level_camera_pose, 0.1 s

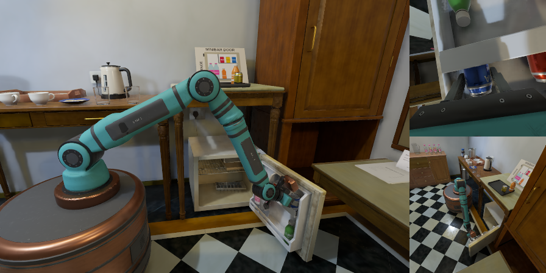R 462 631 877, 83 48 28, -32 0 95, 56. Base. Camera 967, 0 31 95, 100 0 0
R615658469583548528468500595056 B500500500

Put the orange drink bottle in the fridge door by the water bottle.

R615657469583548528468500595056
